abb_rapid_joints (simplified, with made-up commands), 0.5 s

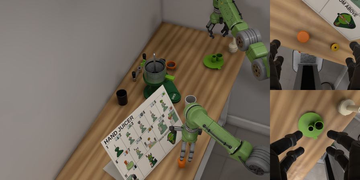R joints 61 37 52 21 122 145 -136, 350 -693 201, -3 2 -100, -96 -29 2, 46, tips 19 -31 146, 18 31 146, -18 31 147, -18 -31 147. L joints -23 -29 87 59 129 139 -114, 455 28 145, 13 -9 -99, 8 -99 10, 126, tips 18 74 147, 18 -74 147, -18 -74 147, -18 74 147. Torso joints 762. Base. Camera 393 993 1572, 18 -65 -74, -98 -19 -8
T_ROB_R: MoveAbsJ [61.2,36.8,52.0,20.8,121.8,144.6,-135.8], v10, fine, tool0;
T_ROB_R: g_MoveTo 45.6;
T_ROB_R: Set_thumb [18.7,-30.7,146.4];
T_ROB_R: Set_index [18.4,30.8,146.3];
T_ROB_R: Set_middle [-18.4,30.7,146.6];
T_ROB_R: Set_ring [-18.4,-30.8,146.7];
T_ROB_L: MoveAbsJ [-23.1,-28.6,87.5,58.6,128.9,138.8,-114.1], v10, fine, tool0;
T_ROB_L: g_MoveTo 126.1;
T_ROB_L: Set_thumb [18.4,74.0,146.6];
T_ROB_L: Set_index [18.4,-74.1,146.5];
T_ROB_L: Set_middle [-18.4,-74.1,146.5];
T_ROB_L: Set_ring [-18.4,74.1,146.5];
Set_torso [762.4];
Set_base [0.0,0.0,0.0];

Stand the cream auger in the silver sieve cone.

T_ROB_R: MoveAbsJ [72.5,41.0,41.3,23.9,128.8,135.7,-133.9], v300, fine, tool0;
T_ROB_R: g_MoveTo 45.9;
T_ROB_R: Set_thumb [18.7,-31.0,146.4];
T_ROB_R: Set_index [18.4,31.2,146.3];
T_ROB_R: Set_middle [-18.4,31.4,146.2];
T_ROB_R: Set_ring [-18.4,-31.4,146.2];
T_ROB_L: MoveAbsJ [-23.0,-28.4,87.4,58.5,128.9,138.7,-114.1], v10, fine, tool0;
